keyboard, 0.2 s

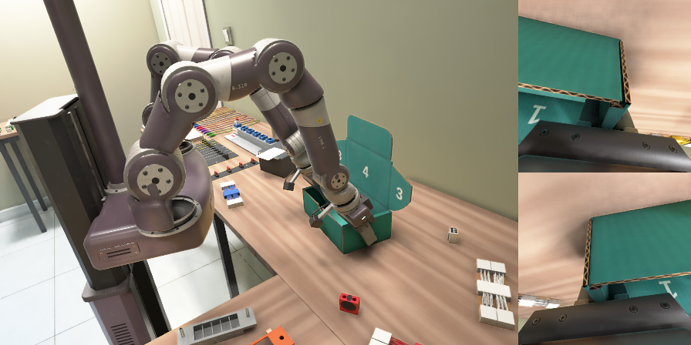R 203 552 695, 40 91 13, -33 2 94, 15. L 140 553 906, 37 92 13, -33 0 94, 20. Base. Camera 1461, -6 44 90, 99 13 0

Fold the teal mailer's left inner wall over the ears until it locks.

R> x10 L> r1 z10
